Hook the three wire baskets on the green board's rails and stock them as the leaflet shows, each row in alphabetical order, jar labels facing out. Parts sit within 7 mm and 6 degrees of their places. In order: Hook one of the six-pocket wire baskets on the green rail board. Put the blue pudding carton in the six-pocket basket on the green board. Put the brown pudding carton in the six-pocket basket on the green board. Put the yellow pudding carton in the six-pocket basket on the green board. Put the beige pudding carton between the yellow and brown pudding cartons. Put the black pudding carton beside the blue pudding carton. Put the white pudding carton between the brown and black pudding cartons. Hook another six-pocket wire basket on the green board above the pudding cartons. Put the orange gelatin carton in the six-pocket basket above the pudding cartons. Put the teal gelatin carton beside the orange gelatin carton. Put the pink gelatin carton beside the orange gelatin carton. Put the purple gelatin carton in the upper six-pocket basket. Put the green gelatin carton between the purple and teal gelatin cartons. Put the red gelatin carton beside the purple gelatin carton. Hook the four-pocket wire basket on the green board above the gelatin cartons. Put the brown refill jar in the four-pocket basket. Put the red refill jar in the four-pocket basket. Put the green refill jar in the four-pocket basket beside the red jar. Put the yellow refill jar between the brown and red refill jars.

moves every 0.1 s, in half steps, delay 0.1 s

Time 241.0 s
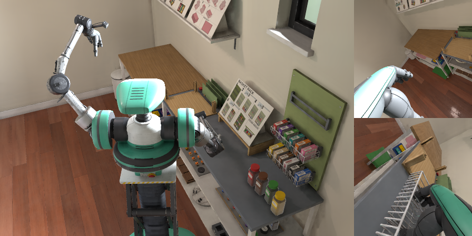C536 R527852708532594514461499592072t517508625i520595627m504594625r487589622l472593608e540803597 L385681666500600500499500400096t515512623i521394624m504394625r487393622l472396602e354685581

R567430441
R567432441
R569432439t498534494
R569432441
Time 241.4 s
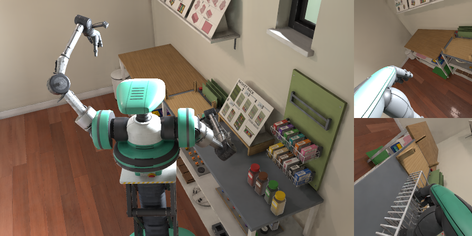C536 R541838696532594514461499592072t517508625i521596627m504594626r488589622l472593608e555797585 L385681666500600500499500400096t515512623i521394624m504394625r487393622l472396602e354685581

R569430441e547452443
R569430441
R569430441
R567432439
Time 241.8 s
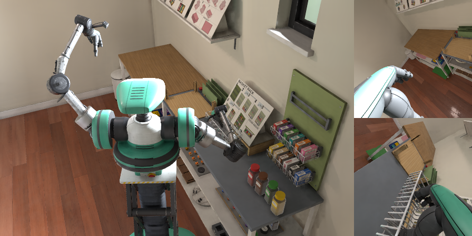C536 R556824683531594514461499592072t516508625i521595627m504594626r488589622l472593608e565786572 L385681666500600500499500400096t515512623i521394624m504394625r487393622l472396602e354684581

R567430439
R569430441
R569432441
R569432439498502500500
